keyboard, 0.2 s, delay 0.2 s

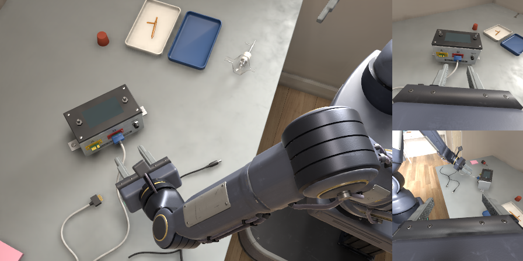R 225 650 578, -54 43 -72, -81 -4 58, 110. L -95 832 311, -44 50 74, 86 0 52, 42. Camera 922, 4 91 41, 100 -5 0

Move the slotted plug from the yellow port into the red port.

L> d5 r13 s8
